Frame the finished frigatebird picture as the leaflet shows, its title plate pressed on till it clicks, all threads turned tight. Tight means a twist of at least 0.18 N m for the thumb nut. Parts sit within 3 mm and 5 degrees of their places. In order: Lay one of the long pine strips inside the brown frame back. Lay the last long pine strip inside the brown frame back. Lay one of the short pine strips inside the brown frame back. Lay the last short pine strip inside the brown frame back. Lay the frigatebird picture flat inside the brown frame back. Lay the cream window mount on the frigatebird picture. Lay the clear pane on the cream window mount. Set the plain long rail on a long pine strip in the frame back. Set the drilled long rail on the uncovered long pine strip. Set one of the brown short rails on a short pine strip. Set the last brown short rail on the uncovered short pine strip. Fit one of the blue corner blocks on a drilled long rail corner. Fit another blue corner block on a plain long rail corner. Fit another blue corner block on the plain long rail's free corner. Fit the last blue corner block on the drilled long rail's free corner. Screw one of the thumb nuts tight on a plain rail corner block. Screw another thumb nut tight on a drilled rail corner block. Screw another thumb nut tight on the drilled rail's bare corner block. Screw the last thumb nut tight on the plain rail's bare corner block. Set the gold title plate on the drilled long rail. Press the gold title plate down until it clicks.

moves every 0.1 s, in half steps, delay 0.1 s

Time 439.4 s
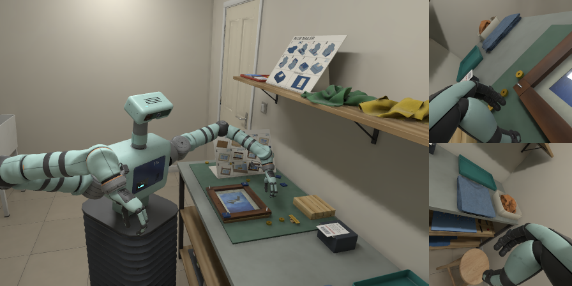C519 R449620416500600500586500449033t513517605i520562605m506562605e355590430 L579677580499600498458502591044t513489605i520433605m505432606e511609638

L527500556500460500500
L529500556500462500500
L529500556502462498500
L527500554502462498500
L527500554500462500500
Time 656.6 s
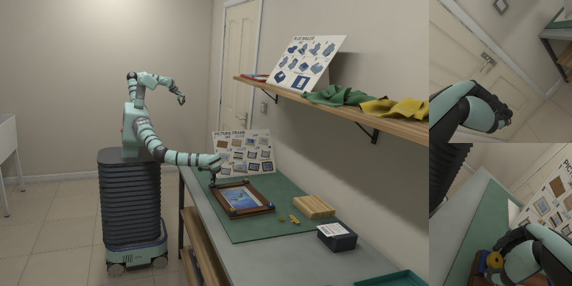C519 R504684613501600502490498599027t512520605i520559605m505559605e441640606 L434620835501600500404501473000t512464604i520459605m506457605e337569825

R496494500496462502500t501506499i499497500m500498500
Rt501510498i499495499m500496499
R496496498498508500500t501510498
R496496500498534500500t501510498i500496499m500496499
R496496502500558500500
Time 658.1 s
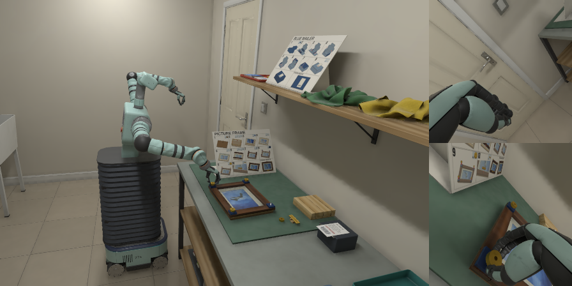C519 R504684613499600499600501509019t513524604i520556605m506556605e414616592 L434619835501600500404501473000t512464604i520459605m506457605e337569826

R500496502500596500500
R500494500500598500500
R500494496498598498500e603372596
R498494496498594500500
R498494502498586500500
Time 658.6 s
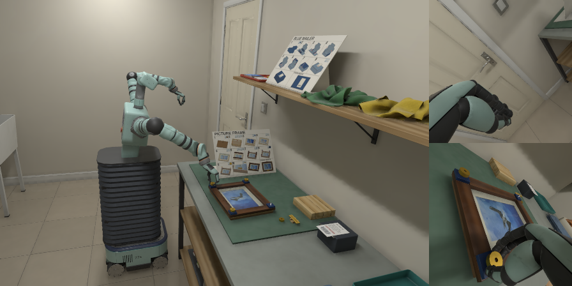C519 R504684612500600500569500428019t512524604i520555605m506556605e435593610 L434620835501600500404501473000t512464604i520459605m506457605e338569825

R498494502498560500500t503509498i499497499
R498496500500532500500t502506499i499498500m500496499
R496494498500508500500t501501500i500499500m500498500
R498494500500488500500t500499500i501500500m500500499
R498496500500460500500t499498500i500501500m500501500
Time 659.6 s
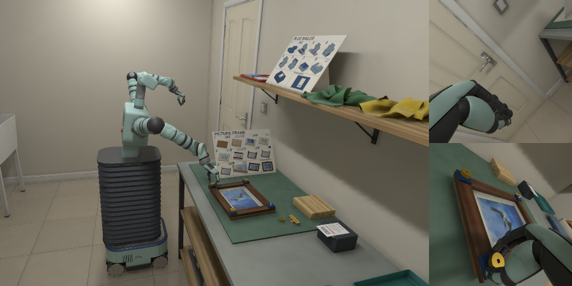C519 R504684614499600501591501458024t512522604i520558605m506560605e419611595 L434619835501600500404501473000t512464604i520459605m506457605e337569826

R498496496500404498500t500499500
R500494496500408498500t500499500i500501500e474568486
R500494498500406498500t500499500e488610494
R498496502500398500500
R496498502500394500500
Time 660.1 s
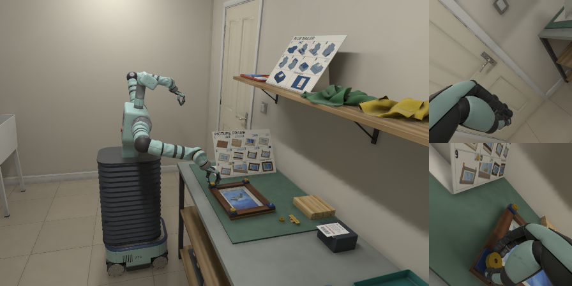C519 R504684613499600500589501545026t512520604i520559605m506559605e414632592 L434620835501600500404501473000t512464604i520459605m506457605e337569826

R498498502500394498500
R500496502500394498500
R498494500498394500500
R496494498498398500500t500501500
R498494498498406500500t499501500i500499500m500499500
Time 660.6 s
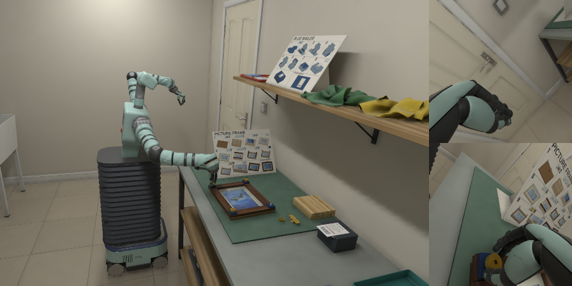C519 R504684613501600501510499600028t514518605i520559605m506559605e436640603 L434619835501600500404501473000t512464604i520459605m506457605e337569826

R498494498496430502500t499503500
R496494496496458502500t500507499i499497499m500497499
R494494496496480500500t500511498i499495499m500496499
hold
Rt500510498i500496500m499496499
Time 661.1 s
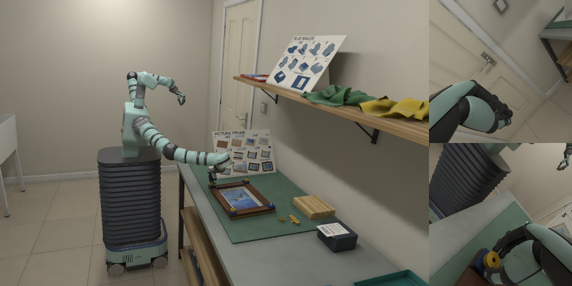C519 R505684613501600501464499593022t513521605i520555605m506555605e446639610 L434620835501600500404501473000t512464604i520459605m506457605e337569825

hold
Rt501510497i500496499
R494496500498506502500t501510498m500498500
R494496500498514502500
R496494500498532500500
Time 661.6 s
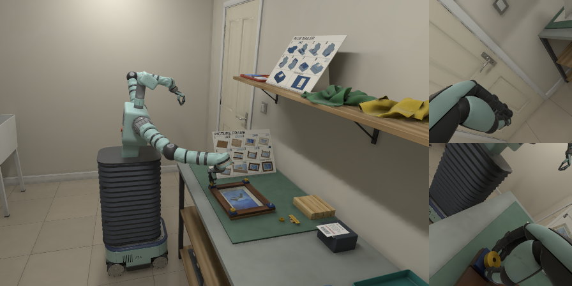C519 R505684613500600501466499594019t512522604i520554605m505552604e445639609 L434620835501600500404501473000t512464604i520459605m506457605e337569826

R494496500498556500500
R494496500500580500500t503510498
R494496500500596500500t504509498i499499500m500501500
R494494498498606500500t505507498
R494494498500608500500t506506499i499500500m500501500
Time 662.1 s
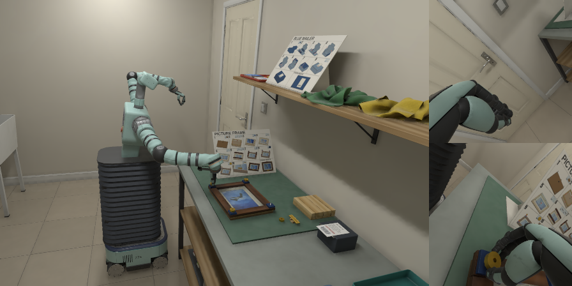C519 R505684613500600500531500595018t510522604i520554605m505552604e426638597 L434619835501600500404501473000t512464604i520459605m506457605e337569826

R496496500500606500500t505504499i500499500
R496496500498608500500t505507498i500497499m500498499e444432475
R496496500498604498500t504508498i500495499m500497499 Le502506504
R496496504500596496500
R498496508502592498500t502508499i499493499m500496499e510434508
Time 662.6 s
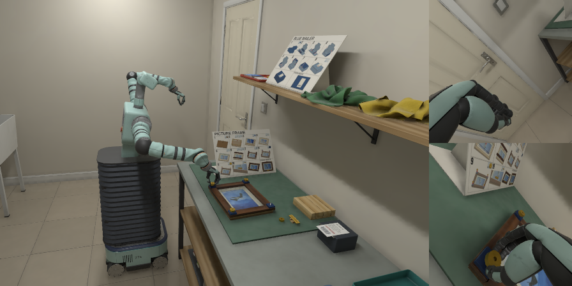C519 R504684612499600499596501527018t513524604i520556605m505553604e413618592 L434620835501600500404501473000t512464604i520459605m506457605e337570826

R498496508502592498500e524462512
R498496506500596498500i499495498m500497499
R500496504500600498500t504508498m500498499
R500494502498602498500t504506499i499497499m500499500e612364604
R500492502496598500500t504505499i499498500m500501500
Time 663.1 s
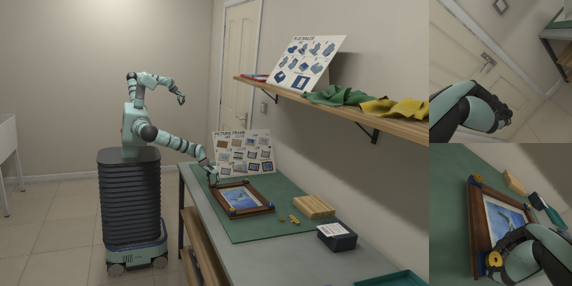C519 R504684612500600502581501441018t512522605i520554605m505552604e429598604 L433619834501600500404501473000t512464604i520459605m506457605e337570826

R500496506498586500500t503507499m500499500
R500496504498558500500m501500500
R498496500498530500500t502504499i500498499m501500500
R498498498500504498500t500501500i500499500m499500500
R498498498500484500500t500499500i500501500m499501500
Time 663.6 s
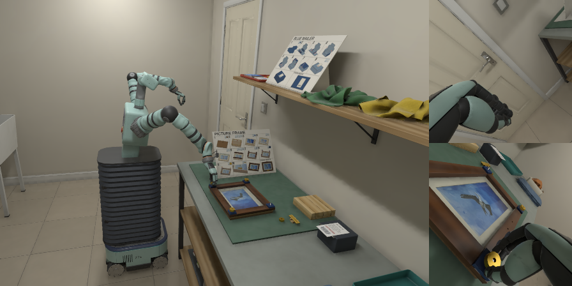C519 R504684613500600500538500408020t513521605i519554605m506553604e442589619 L434620835501600500404501473000t512464604i520459605m506457605e337570826

R500496500500458500500t500499500i500502500m499502500
R500496500500432500500t500498500i500503500m500503500
R496498500500412500500t500498500i500503500m500503500
R496500502500400500500t500498500e390630384
R496502502502398500500m500502500
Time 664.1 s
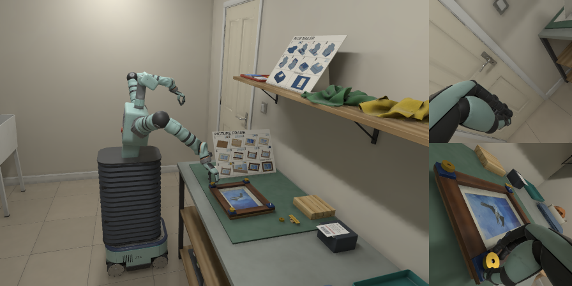C519 R504684614499600500582501443026t513518605i519557605m505556605e423606598 L434620835501600500404501473000t512464604i520459605m506457605e337570826

R494498494500402498500
R498496500500404498500t500501499i500501500m501502500
R500494498500408498500e480568488
R500494498500404498500t500501500e490602494
R496498502500396498500
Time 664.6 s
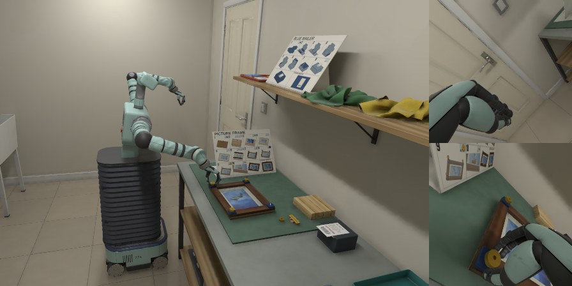C519 R504684612499600500596501529027t513519604i519559605m505558605e413627591 L434620835501600500404501473000t512464604i520459605m506457605e337570826

R498498502500394498500
R498496502500394500500
R496496504500394500500i500498500
R498494504500394500500
R498494502498400500500
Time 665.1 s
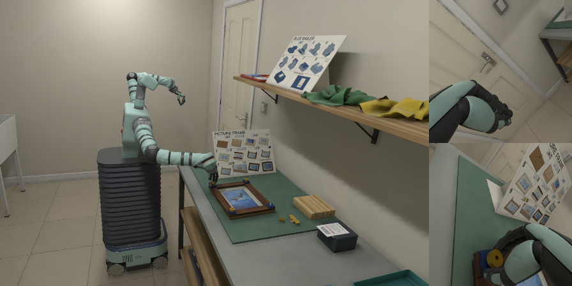C519 R504684613500600501527499596028t513519605i519559605m506559605e432640600 L434619835501600500404501473000t512464604i520459605m506457605e337570826

R496494500498408500500t500503500i501499500m500500501
R496494498498432500500t500505500i501496500m500496501
R498494498498460500500t500504499i500499500m499500500
R496496500498486500500t500507498i499496499m500497499
R496496500498508500500t501510497i499495498m500496498
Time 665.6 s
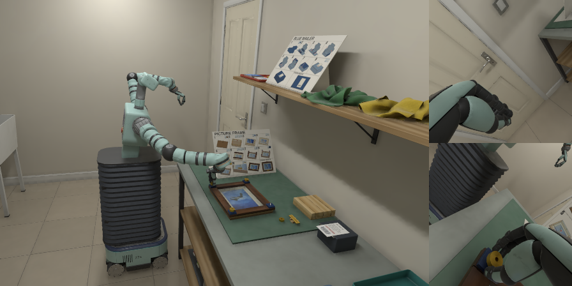C519 R505684613501600501465499594022t513523605i520557606m505558605e445639609 L434620835501600500404501473000t512464604i520459605m506457605e337570826

R496496498498534502500
R496496500498558502500t501508498
R496496500500580500500
R496496500500596498500
R498496500500604498500
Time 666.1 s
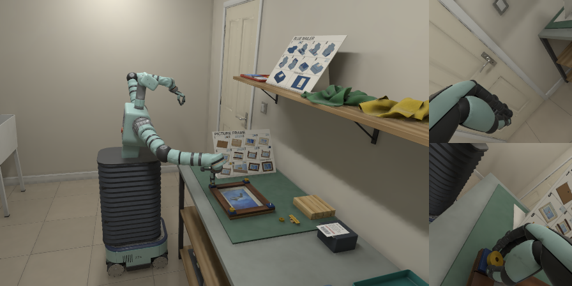C519 R504684613500600500514500599019t512525604i520556605m506557605e430639599 L434620835501600500404501473000t512464604i520459605m506457605e337570826

R498496498500606498500e413476461
R498496498500606500500
R498496498500606498500
R500496500500602498500
R500496502500596498500e496408502
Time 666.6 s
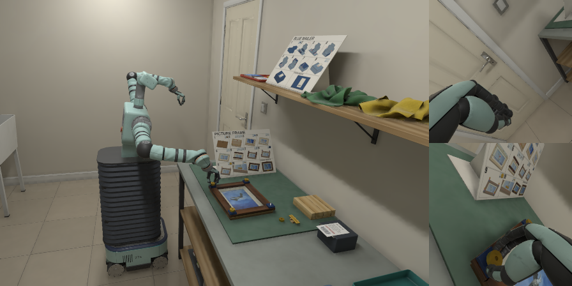C519 R504684612499600499591501542019t513525604i520557605m506557605e413623592 L434620835501600500404501473000t512464604i520459605m506457605e337569826

R498496504502592498500
R500496504502592498500e526466512
R500496502500596498500
R498494500500598498500
R498492496500600500500e610360606
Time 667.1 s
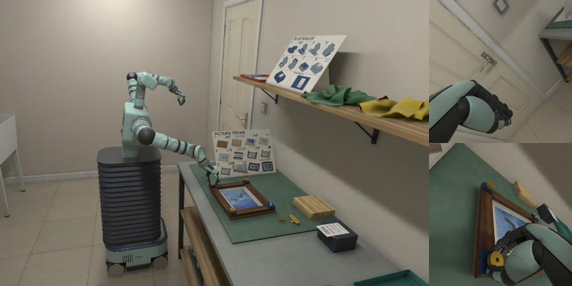C519 R504684613500600501590501457019t512525604i520555604m506557605e424605598 L434619835501600500404501473000t512464604i520459605m506457605e337570826

R498492496498598500500e610386624
R500494502498586500500t502507499i500498500e586442605
R498494502500558500500m499496499
R496494500500532500500i499497500
Rm499494498
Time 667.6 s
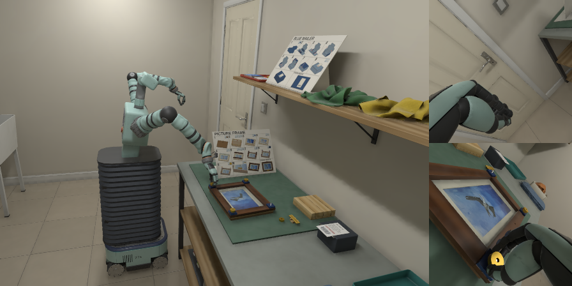C519 R504684613500600500540500408018t513526604i520556605m505558605e442589620 L434620835501600500404501473000t512464604i520459605m506457605e337570826

Ri499496499
R498496500t501505498m500495498
Rm500495498
Rt500504499i500498500m500496499
R498496500500492500500t500501500i500499500m500499500
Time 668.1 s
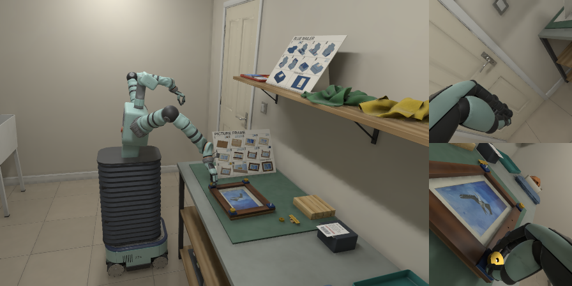C519 R504684613500600500537500407018t514526604i520555605m505557605e443589620 L434620835501600500404501473000t512464604i520459605m506457605e337570826

R498494500500480500500t500499500i500501500m500501500
R496494500500458500500t500499500i500502500m500502500
R496496500500436500500t500498500i500503500m500503500
R496496500500420500500e421564405
R498498500502414500500e398618388
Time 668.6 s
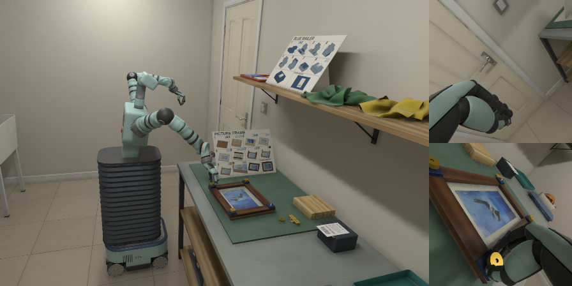C519 R504684613499600500569500427023t514523604i520558605m505560605e430596605 L434620835501600500404501473000t512464604i520459605m506457605e337570826

R498502500502410500500m500499500
R496500496500404498500t500498500
R496496498500402498500t499497500
R498494498500408498500e474542488
R500494496500408498500
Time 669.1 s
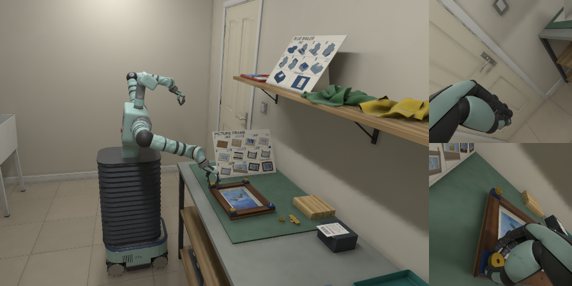C519 R504684613499600500600501507026t513521604i520559605m505559605e413619592 L434619835501600500404501473000t512464604i520459605m506457605e337570826

R500496498500402500500m501500500
R498498502502396500500
R498498504502392498500
R500496502500392498500
R498494502498394500500
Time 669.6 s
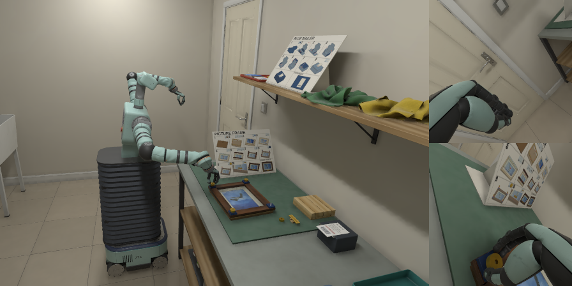C519 R504684613500600501553499585027t513519604i520559605m506559605e425637596 L434619835501600500404501473000t512464604i520459605m506457605e337570826

R496494502498398500500
R498494500498404500500t499501500
R498494500498420500500t499501500i500496500m500496500
R496494498496450502500t500504500i500498500m500499500
R496496498496478502500t500508498i500497499m500497499
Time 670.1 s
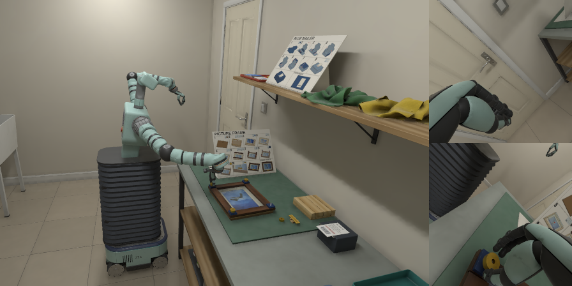C519 R505684613501600502471499596027t513518605i520557605m506558605e445639609 L434620835501600500404501473000t512464604i520459605m506457605e337570826

R494496498498500500500t500510498i499497499m500498499
R494496498498522500500
R496496500498550502500t500510498i500497499m500497499
R496496500498572502500i500498500
R494494500498592500500
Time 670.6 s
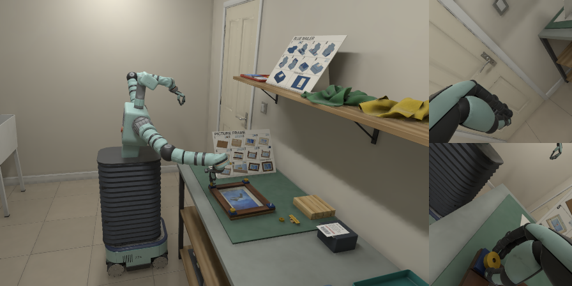C519 R505684613500600500490499599021t511521604i520554604m506555604e437639603 L434619835501600500404501473000t512464604i520459605m506457605e337570826

R494494502500604500500i500498500
R494494502500606498500t504509498m500499500
R496494500500606498500i500497499e419460463
R496494500500608500500t505508499i499496499m500498500
R498494502500606500500
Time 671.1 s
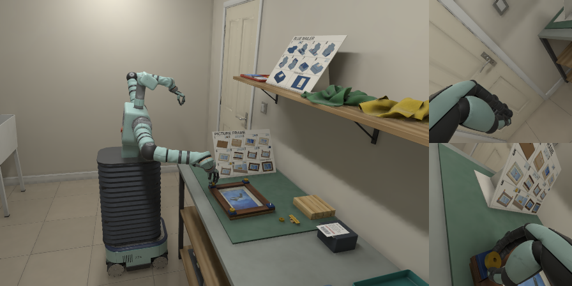C519 R504684612499600500576501566018t510524603i520555605m506554604e415629592 L434620835501600500404501473000t512464604i520459605m506457605e337570826

R498494504500596498500i499494499
R496496508500588498500
R496498510500588498500t503509498m499498499e516458510
R498496508500590498500e530472514
R500496504500594498500e557442535
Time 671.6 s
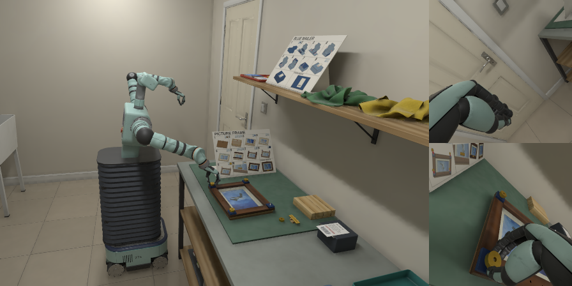C519 R504684612499600500598501483018t510523604i520554605m505553604e417611594 L434619835501600500404501473000t512464604i520459605m506457605e337570826

R500496504498600498500e593400573
R502494504498600498500
R502494504498594500500
R500496504498572500500
R498496502498544500500t504508498m501499500
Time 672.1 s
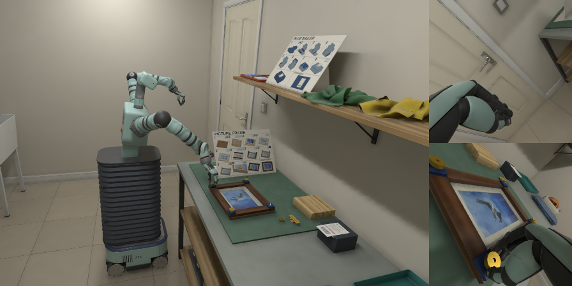C519 R504684613500600501549500413018t510523604i520554605m505552603e439591615 L434620835501600500404501473000t512464604i520459605m506457605e337569826

Rt502504499i500498499m500499500
R498496500500496500500t499500500i499500500m499500500
R498496500500470500500t500499500i500501500m499501500
R498496500500444500500t500499500i500502500m500502500
R498498500500422500500t500498500i500502500m500503500
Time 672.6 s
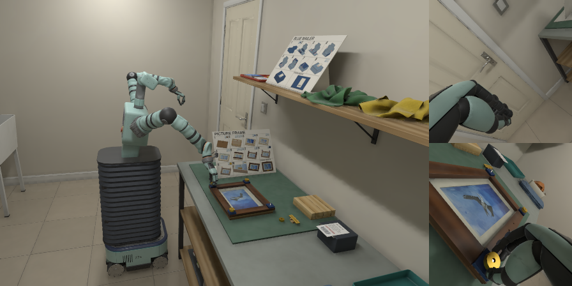C519 R504684613500600500552500415020t510521604i520555605m504553604e436593611 L434620835501600500404501473000t512464604i520459605m506457605e337569826

R496498500502406500500t500498500i500502500
R496500500502398500500i500502500
R496500500500398498500
R496498498500402498500
R498496498500408498500e472544486
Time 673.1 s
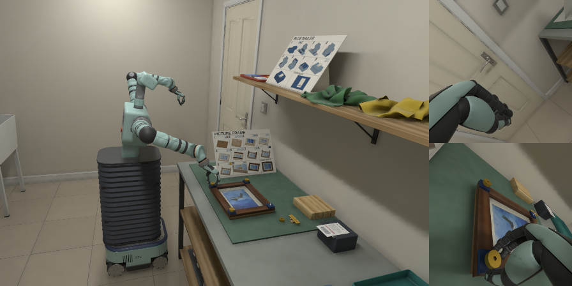C519 R504684613499600500599501487026t510519604i520559605m504556604e415615593 L434619834501600500404501473000t512464604i520459605m506457605e337570826

R500494498500410498500i500498500e484572490
R498496500500404500500
R496496502500396500500i500497499
R498496504500394498500
R498496504500394498500i499496499
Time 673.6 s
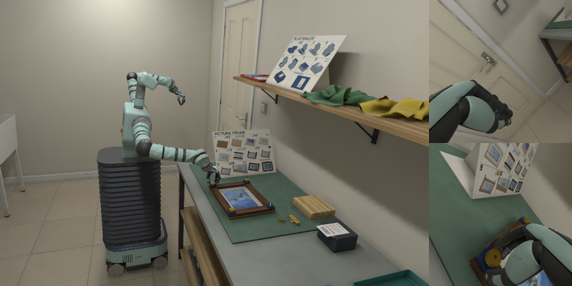C519 R504684612500600500572500570027t510519604i520560606m504556604e419634594 L434619835501600500404501473000t512464604i520459605m506457605e337570826

R496496502500394500500m501499500
R494494502500396500500i499496500
R496494500498402500500
R496494500498416500500t502504500i501500500m501502501
R496494500498442500500i500499500m501501501
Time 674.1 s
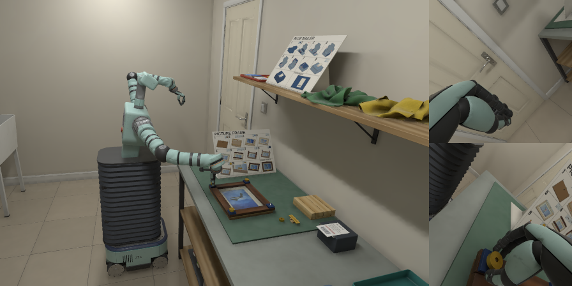C519 R505684613501600501484499599026t510519604i519557605m505557604e442639607 L434620835501600500404501473000t512464604i520459605m506457605e337570826

R496494498496468500500t503508499i500497499m500498500
Rt502509498i499496499m500496499
hold
R498496500500500500500i500496500m500495499
hold
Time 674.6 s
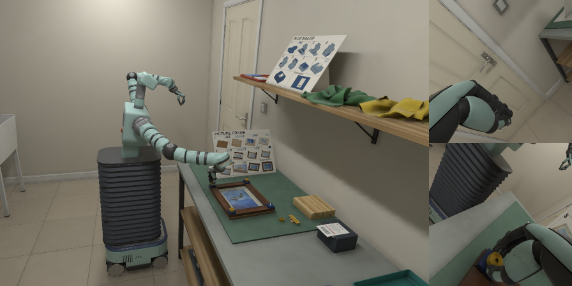C519 R504684613500600500464500593019t513525604i519556605m505558605e446639610 L434619835501600500404501473000t512464604i520459605m506457605e337570826

Ri500496499
R496496500500502500500
R496496500500508500500
R498496500500520500500t500506498m500495498
R498496500500544500500t500508498i499496499m500494498
